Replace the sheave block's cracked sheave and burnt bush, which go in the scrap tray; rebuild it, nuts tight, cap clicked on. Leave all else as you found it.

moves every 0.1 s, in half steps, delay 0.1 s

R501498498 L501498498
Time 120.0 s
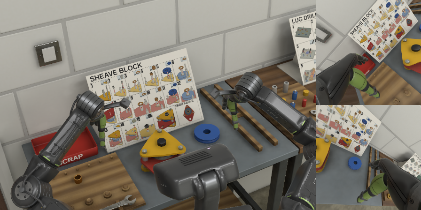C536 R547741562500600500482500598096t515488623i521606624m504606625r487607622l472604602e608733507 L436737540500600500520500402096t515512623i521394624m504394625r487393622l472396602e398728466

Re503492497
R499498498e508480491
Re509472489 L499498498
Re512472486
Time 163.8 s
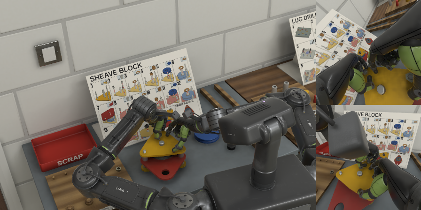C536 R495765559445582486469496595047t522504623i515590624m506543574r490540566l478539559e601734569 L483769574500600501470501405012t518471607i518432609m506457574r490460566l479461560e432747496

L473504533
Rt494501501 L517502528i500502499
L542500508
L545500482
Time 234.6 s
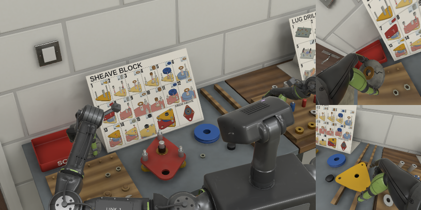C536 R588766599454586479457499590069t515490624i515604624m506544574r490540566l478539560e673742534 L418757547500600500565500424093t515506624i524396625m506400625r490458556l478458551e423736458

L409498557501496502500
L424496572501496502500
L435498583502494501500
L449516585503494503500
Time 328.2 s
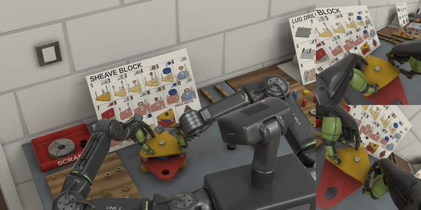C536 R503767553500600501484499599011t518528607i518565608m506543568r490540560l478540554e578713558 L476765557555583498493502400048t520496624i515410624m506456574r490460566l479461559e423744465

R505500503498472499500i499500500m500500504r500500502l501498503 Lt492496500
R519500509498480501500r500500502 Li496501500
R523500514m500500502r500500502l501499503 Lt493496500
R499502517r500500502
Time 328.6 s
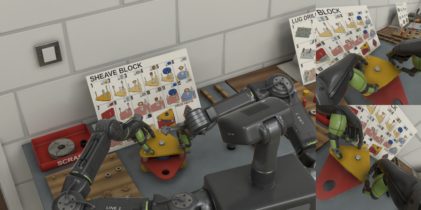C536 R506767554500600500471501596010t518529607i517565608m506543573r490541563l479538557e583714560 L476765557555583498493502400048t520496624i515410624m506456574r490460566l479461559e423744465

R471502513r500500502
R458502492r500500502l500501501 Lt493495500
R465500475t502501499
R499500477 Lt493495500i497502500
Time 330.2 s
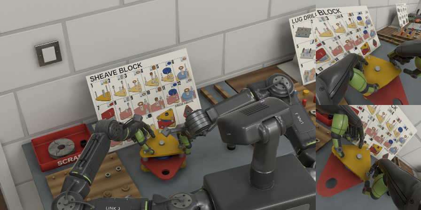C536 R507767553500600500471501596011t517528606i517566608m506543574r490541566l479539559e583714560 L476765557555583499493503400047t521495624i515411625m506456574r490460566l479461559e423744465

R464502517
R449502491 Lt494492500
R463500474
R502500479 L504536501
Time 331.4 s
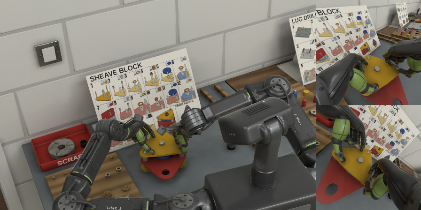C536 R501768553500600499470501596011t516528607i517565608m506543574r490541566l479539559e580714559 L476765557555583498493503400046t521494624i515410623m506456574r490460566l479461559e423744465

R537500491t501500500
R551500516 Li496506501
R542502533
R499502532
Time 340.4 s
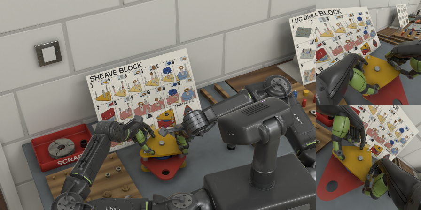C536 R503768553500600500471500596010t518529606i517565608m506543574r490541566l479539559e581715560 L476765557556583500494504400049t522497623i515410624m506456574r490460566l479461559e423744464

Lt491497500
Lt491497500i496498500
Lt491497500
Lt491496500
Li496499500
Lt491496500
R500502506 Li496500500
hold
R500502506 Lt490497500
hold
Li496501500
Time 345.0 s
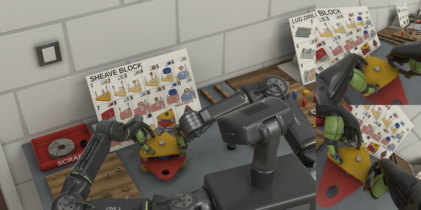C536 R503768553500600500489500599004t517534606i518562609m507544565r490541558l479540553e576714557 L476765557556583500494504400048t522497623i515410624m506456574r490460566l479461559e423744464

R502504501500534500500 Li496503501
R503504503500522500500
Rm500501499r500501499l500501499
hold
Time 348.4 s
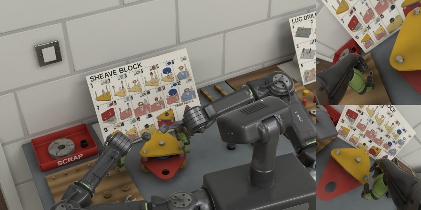C536 R504764553500600500471500596024t517520606i517575607m507544574r490540566l478539560e583710558 L445782545500600500549500413013t517473607i518433608m506456574r490460566l478461560e423744456

hold
L504510499
L505520496
L505520496
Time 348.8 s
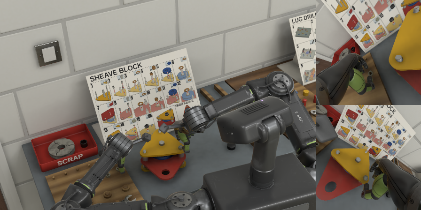C536 R504764553500600500471500596024t517520606i517575607m507544574r490540566l478539560e583710558 L445785545500600500549500413013t517473607i518433608m506456574r490460566l478461560e423744455

L503514497
hold
L502500499
hold
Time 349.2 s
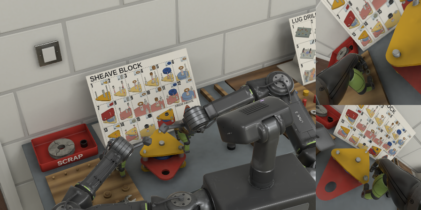C536 R504764553500600500471500596024t517520606i517575607m507544574r490540566l478539560e583710558 L445787545500600500549500413013t517473607i518433608m506456574r490460566l478461560e423745455

hold
Rt499494503i499506504 Lt500495500i500505500
Rt499490511i498514516
Rt499486516i499511515 Li500505500
Rt499491513 Li501505500
Ri500502502 Lt500499500i501505500
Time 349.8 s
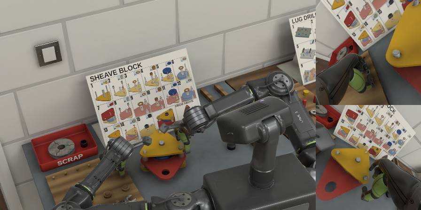C536 R504764553500600500471500596040t516510617i515588622m507544574r490540566l478539560e583710558 L445787545500600500549500413007t518469607i518437608m506457574r490460566l478461560e423745455

Li500501500
Rt500499500i500502501 Lt500500499i500501499r500500499l501500499
Lt500498498i500503498m500500497r500500497l501500498
Lt501496497i501506497l501500497
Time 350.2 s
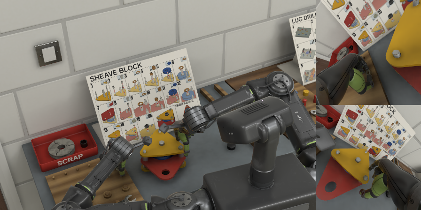C536 R504764553500600500471500596046t515505623i515589624m507544574r490540566l478539560e583710558 L445787545500600500549500413006t517469607i518439608m506456574r490460566l479461559e423745455

R504490499498500507500 Lm500500497r500500497
R504480501494500514500 Lt500494498i501507497m500500497r500500497l501500497
R503470503492498523500 L504492499m500500497r500500497
R499466509490498528500 L504482499m500500497r500500497l500500498
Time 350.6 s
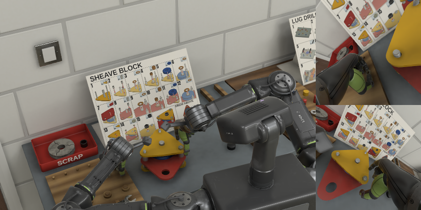C536 R504762553495600498471500596047t515504623i515590624m507544574r490540566l478539560e585710559 L445787545500600500549500413005t518468606i518440608m506456570r490460562l479461556e423745455

R491470513489500533500 L502466499500504500500m500500497r500499497l500500498
R483480520490500535500 L502450499500512500500
R477492522489500533500 L504428499500520500500m500500497r500499497l500499498
R477502522487500533500 L513412500500526500500e502478506
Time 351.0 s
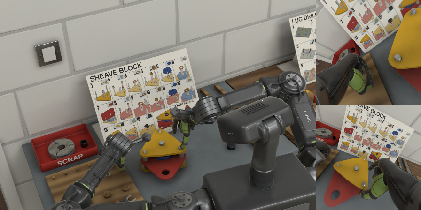C536 R501757556473596491470500595047t515504623i515590624m507544574r490540566l478539560e594714563 L445781545500600500545500411004t518467606i518440608m506456567r490459559l479461554e423744455

R482512518489498533500 L535414506500528500500m500500497r500499498l500499498e501476523
R490520514492498528500 L560430511500528500500
R498522507495500518500 L577460514500528500500
R500514500497500509500 L582484515500526500500m500499499r499499499l500499499
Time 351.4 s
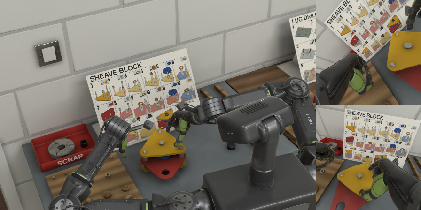C536 R495759560452586484469501595047t515504623i515590624m507544574r490540566l478539560e600724567 L452764546500600500527500404004t518468606i518440608m506456563r490459557l478460552e423739459

R501508498499500504500 L568498511500522500500
L550500508500516500500
L532500503500508500500
L519500500500504500500
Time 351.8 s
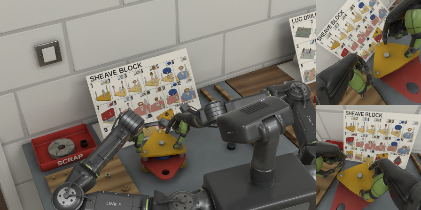C536 R495761560448584483469500595047t515504623i515590624m507544574r490540566l478539560e601727567 L466762549500600500511500401005t518468606i518440608m506455563r490458556l478459551e424738468

L511500501
L504498501
hold
hold
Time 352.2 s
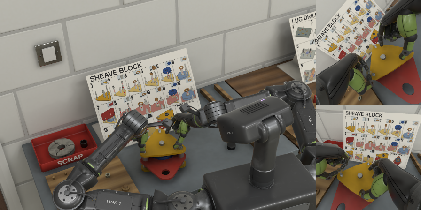C536 R495761560448584483469500595047t515504623i515590624m507544574r490540566l478539560e601727567 L468763549500600500509500400005t518468606i518440608m506455562r489458556l478459551e424738470

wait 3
R504506499
R503520497
R503524497
R503520497
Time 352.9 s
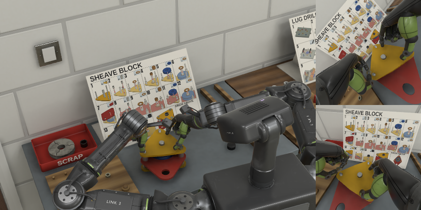C536 R495764560448584483469500595047t515504623i515590624m507544574r490540566l478539560e601728568 L468763549500600500509500400005t518468606i518440608m506455562r489458556l478459551e424738470

R503518497t499500500
R501522498
R501526498t496500500i498499499
R499530496
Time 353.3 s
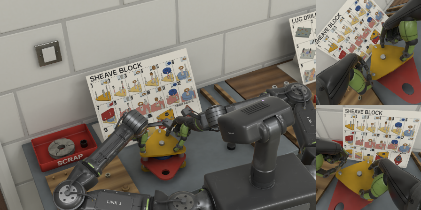C536 R495765560447583483469499595047t517505623i516590624m507544574r490540566l478539560e601729568 L468762549500600500509500400005t518468606i518440608m506455562r489458556l478459551e424738470

R499530496t494500501
hold
Rt493499500i497498500
Ri496498501
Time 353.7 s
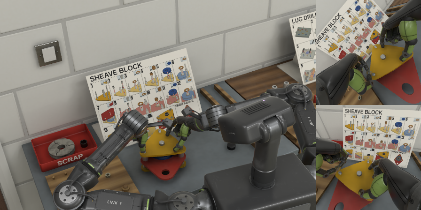C536 R496765560447583483468500595047t518505623i517590623m507544574r490540566l478539560e602729568 L469762549500600500509500400005t518468606i518440608m506455562r489458556l478459551e424738470

Rt492499500
R499532496t491500500 L500502500
R499534496i496498500 L502506501
R501536496 L502510501
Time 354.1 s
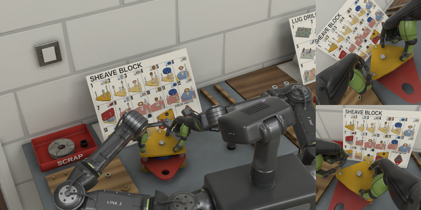C536 R495765560447583483468499595047t518504623i516589624m507544574r490540566l478539560e602729568 L468763549500600500509500400005t518468606i518440608m506455562r489458556l478459551e424738470

L502510501
Rt492499500 L502512499
Rt493499500i496498500 L502512499
Rt494499500 L500510500
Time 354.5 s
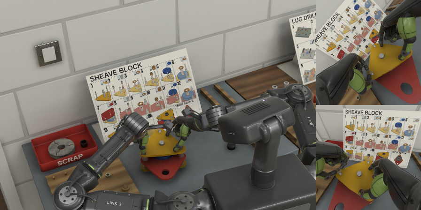C536 R495765560446583483468499595047t518504623i516590624m507544574r490540566l478539560e602730568 L469765549500600500509500400005t518468606i518440608m506455562r489458556l478459551e424739469

L501510502
L501512502
Rt494498500i495498500
hold
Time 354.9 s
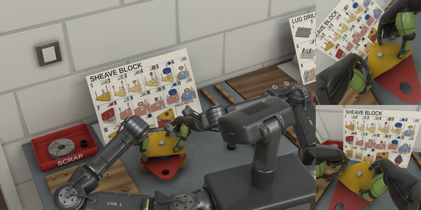C536 R495765560446583483468498595047t518504623i516590624m507544574r490540566l478539560e602730568 L469767548500600500509500400005t518468606i518440608m506455562r489458556l478459551e423740469

L499500502
Lt500496498r500499500
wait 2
Rt494497500
hold
L499500502500508500500
L499500502500522500500
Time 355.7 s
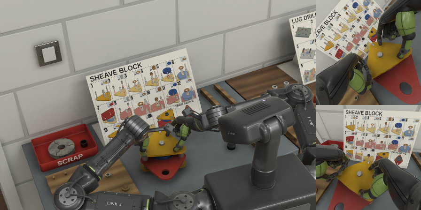C536 R495765560446583483468498595047t518504624i515589624m507544574r490540566l478539560e602730568 L469767549500600500507500400005t518468606i518440608m506455562r490457556l478459551e423740468

L501500502500532500500
L501500502500536500500
Ri495498499 L501500502499532498500
Rt494497500
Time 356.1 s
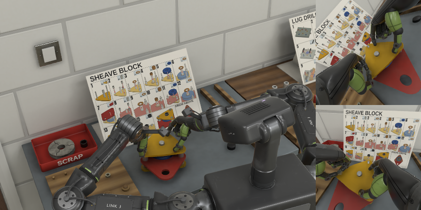C536 R495765560446583483468498595047t518504624i515589624m507544574r490540566l478539560e602730568 L469767549500600500486500401005t518468606i518440608m506455562r490457556l478459551e423741466

L501500502500504500500
Rt494497500
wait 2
Rt495498500
Ri495498500 L499502504
hold
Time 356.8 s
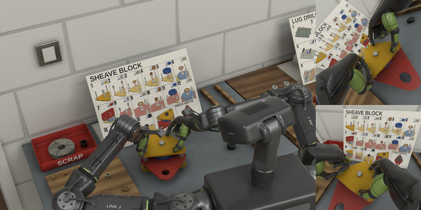C536 R495765560446583483468498595048t519503624i515589623m507544574r490540566l478539560e602730568 L469767549500600500481500402005t518468606i518440608m506455562r490457556l478459551e423741466

hold
Ri495497501
hold
Rt493498500 Lt500496499i501506497
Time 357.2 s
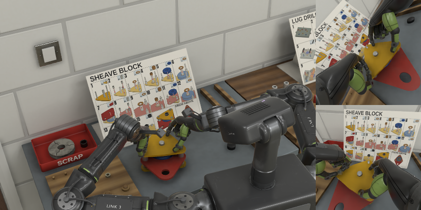C536 R495765560446583484468498595048t519503624i515590624m507544574r490540566l478539560e602730568 L469767549500600500481500402005t518468606i518440608m506455562r490457556l478459551e423741466

Rt495498500 Lt500499500i501502499
Lt500501500i500499500
Rt493498500 L499504502t500503500i500497500
Rt493499500i495497499 Lt500505501i499496500
hold
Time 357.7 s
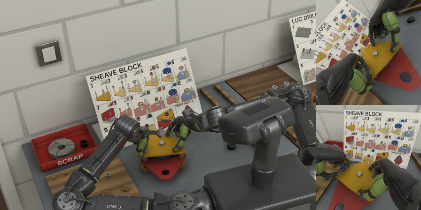C536 R495765560446583484468497595048t519503624i515589625m507544574r490540566l478539560e602730568 L469768549500600500481500402008t518470607i518438608m506455562r490457556l478459551e423741466

Ri496497499 Lt499501500i499497500m500501503r500501502l500501501
Lm500501507r500501504l500501503
L501498502i500499500m500501509r500502507l501502506
Rt494500500 L501498502500488500500l501500504
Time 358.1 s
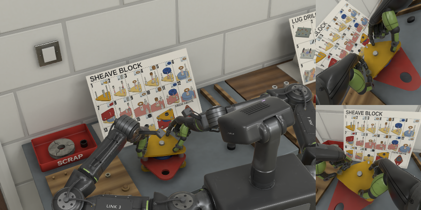C536 R495765560446583484468498595048t519503624i515589624m507544574r490540566l478539560e602730568 L469768549500600500481500402011t518472607i517435608m506457569r490459560l478460554e423741466

L500500500500474500500m500500505r500500504l501500502
L515500500500478500500r500500502l500500502
Rt494501500 L527500500r500500502
L510500514
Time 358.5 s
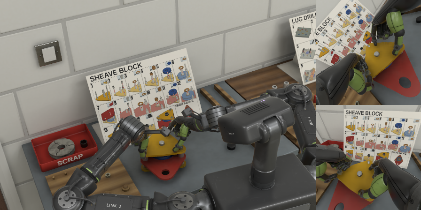C536 R495765560446583484468498595048t519503624i515590624m507544574r490540566l478539560e602730568 L472768548500600500494500400011t517472607i518435608m506457574r490459564l478460557e423741468

L482500522r500500502l500500502
Rt494501500 L461500510r500501501
Rt494501500i496496501 L451500492l501500501
L480502481t497497498l501500501
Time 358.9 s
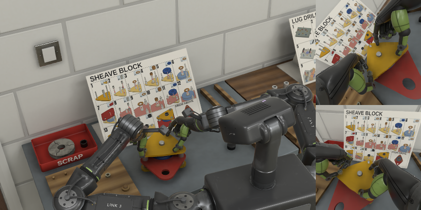C536 R495765560446583484468498595048t519504624i515590624m507544574r490540566l478539560e602730568 L465768549500600500494500400012t518473607i518435608m506457574r490460566l478461559e423742465

Ri496495501 L522502477
Rt494502500 L548500492
L548500514
Rt494503500i497496500 L519502528i501504498e504494532
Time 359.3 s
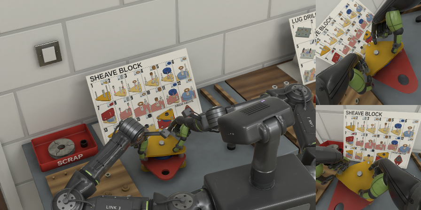C536 R495765560446583485468497595048t519503624i515589625m507544574r490540566l478539560e602730568 L472768547500600500494500400011t517471606i517434608m506457574r490460566l479461560e423741468

L476500532
Rt494503500 L454500514
R499536498 L449500491t498498500
Rt494503500 L479502479t497497499
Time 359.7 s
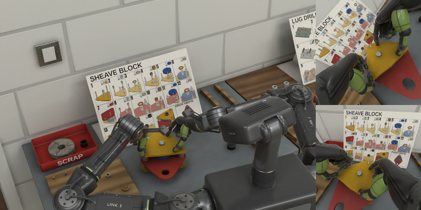C536 R495765560446583484468497595048t519504624i515590624m507544574r490540566l478539560e602730568 L466768549500600500494500400011t518472606i518435607m506457574r490460566l479461560e423741465

Ri496495499 L522502475
Rt494504500 L546500492
Rt494505500i496495499 L548500514i500501500
Ri497494500 L519502528
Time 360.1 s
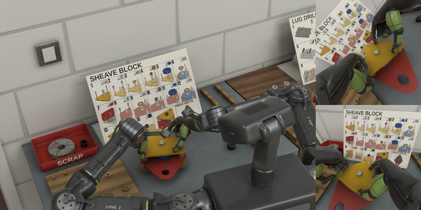C536 R495765560446583484468498595048t519504624i515590623m507544574r490540566l478539560e602730568 L472768547500600500494500400011t517471606i517434608m506457574r490460566l479461560e423741468

L478500532
L454500514
Rt494506501 L450500492t498499500
R500536500i497493501 L477502480
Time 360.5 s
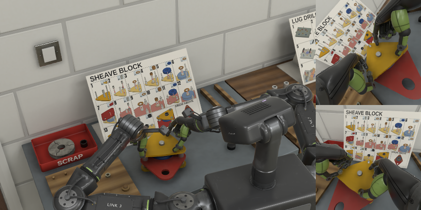C536 R495765559446583484468498595047t520505623i515591623m507544574r490540566l478539560e602730568 L467768550500600500494500400012t519473607i517435608m506457574r490460566l479461560e423741468

Ri497492501 L522502475
Rt494507500 L546500492
L549500516
L519502528
